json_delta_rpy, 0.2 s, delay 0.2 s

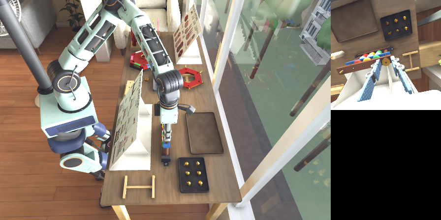R 355 -311 207, 0 0 -100, -36 -93 0, 35. Base. Camera 140 -758 921, 27 60 -75, 92 -39 2

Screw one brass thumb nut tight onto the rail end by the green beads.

{"arm": {"position": {"x": 0.2, "y": 0.0, "z": 0.6}, "rotation": {"roll": 0.0, "pitch": 0.0, "yaw": 22.6}}}
